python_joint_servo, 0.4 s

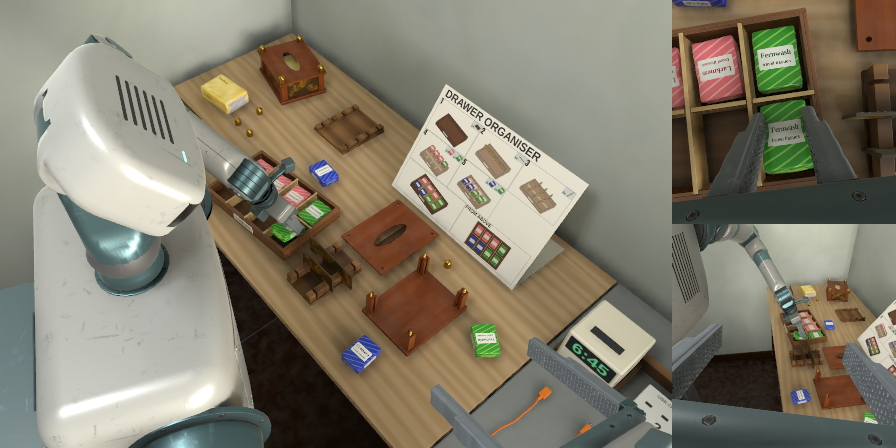R joints 38 45 -7 128 -51 84 -22, 389 -152 581, -22 91 -34, 97 19 -14, 128. L joints -38 72 -15 119 14 -49 87, 322 544 54, 36 19 -91, 47 -89 0, 39. Torso joints 937. Base. Camera 134 -376 1205, 20 60 -78, 95 -31 0
right.servo_j([0.666, 0.789, -0.116, 2.234, -0.894, 1.462, -0.378])
right.gripper.move(0.128)
left.servo_j([-0.662, 1.259, -0.259, 2.072, 0.236, -0.863, 1.512])
left.gripper.move(0.039)
torso.move(0.937)
base.move(0.000, 0.000, 0.000)

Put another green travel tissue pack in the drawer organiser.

left.servo_j([-0.646, 1.261, -0.271, 2.063, 0.259, -0.857, 1.496])
